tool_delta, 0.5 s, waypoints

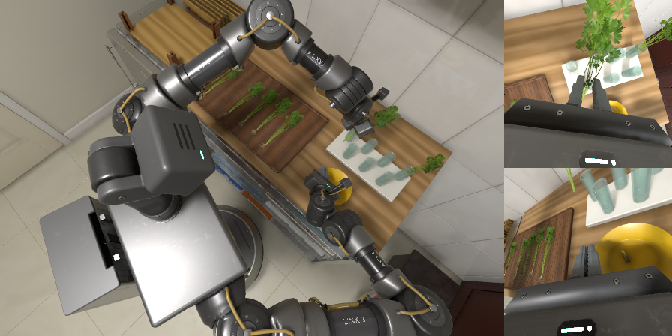R 258 832 312, 28 55 79, 79 33 -52, 3. L 368 724 425, 50 85 16, 29 1 -96, 18. Base. Camera 919, 0 93 36, 100 0 0

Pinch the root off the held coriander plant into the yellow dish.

R511560498486478462502 L574572553463554535499 B500500500
